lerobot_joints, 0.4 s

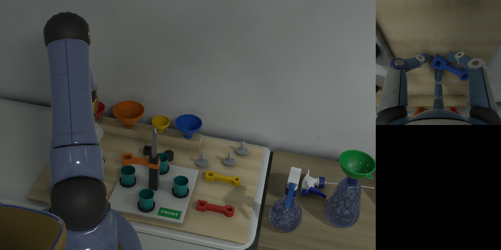R joints -24 46 -4 105 6 28 -43, 487 162 27, 1 0 -100, 52 85 0, 42, tips 0 -29 146, 25 15 146, -25 15 147. Torso joints 588. Base. Camera -650 -339 1140, 77 15 -62, 23 -97 5
{"j1.pos": -24.5, "j2.pos": 46.4, "j3.pos": -4.4, "j4.pos": 105.4, "j5.pos": 6.3, "j6.pos": 27.8, "j7.pos": -42.8, "grip.pos": 30, "thumb_x.pos": 0.0, "thumb_y.pos": -28.7, "thumb_z.pos": 146.3, "index_x.pos": 25.3, "index_y.pos": 14.5, "index_z.pos": 146.4, "middle_x.pos": -25.4, "middle_y.pos": 14.8, "middle_z.pos": 146.8, "t1.pos": 588.1, "forward.pos": 0.0, "left.pos": 0.0, "turn_left.pos": 0.0}

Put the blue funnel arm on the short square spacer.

{"j1.pos": -24.5, "j2.pos": 46.4, "j3.pos": -4.4, "j4.pos": 105.5, "j5.pos": 6.3, "j6.pos": 27.8, "j7.pos": -42.8, "grip.pos": 14, "thumb_x.pos": 0.0, "thumb_y.pos": -17.2, "thumb_z.pos": 146.3, "index_x.pos": 15.0, "index_y.pos": 8.4, "index_z.pos": 146.4, "middle_x.pos": -13.9, "middle_y.pos": 8.5, "middle_z.pos": 146.8, "t1.pos": 588.1, "forward.pos": 0.0, "left.pos": 0.0, "turn_left.pos": 0.0}
